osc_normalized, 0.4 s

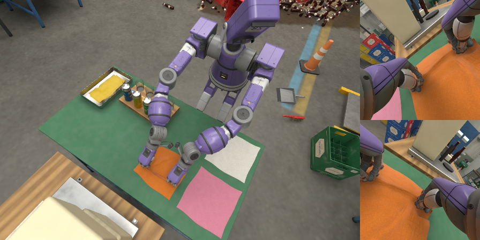R 723 -95 15, 0 0 -100, 99 -10 0, 0, tips 14 48 124, 22 52 126, 5 49 125, -13 47 122. L 716 58 14, 1 0 -100, -99 11 -1, 0, tips 16 -56 121, 22 -62 124, 5 -41 122, -13 -50 122. Base. Camera 962 172 1035, -48 -23 -85, -52 85 6

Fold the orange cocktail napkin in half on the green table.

[0.000, 0.000, 0.000, 0.000, 0.000, 0.000, 1.00, 0.000, 0.000, 0.000, 0.000, 0.000, 0.000, 0.000, 0.000, 0.000, 0.000, 0.000, 0.000, 0.000, 0.000, 0.000, 0.000, 0.000, 0.000, 0.99, 0.000, 0.000, 0.000, 0.000, 0.000, 0.000, 0.000, 0.000, 0.000, 0.000, 0.000, 0.000, 0.000, 0.000, 0.000]
